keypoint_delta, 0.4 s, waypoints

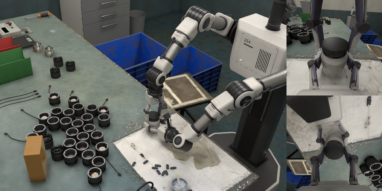R 85 956 1139, 1 100 0, -90 1 -44, 56. L 83 1003 1143, -58 18 80, 81 0 59, 65. Camera 1060, 2 59 80, 100 -4 0

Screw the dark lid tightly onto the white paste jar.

R500500500535500517465500483 L500500500521500516477500484
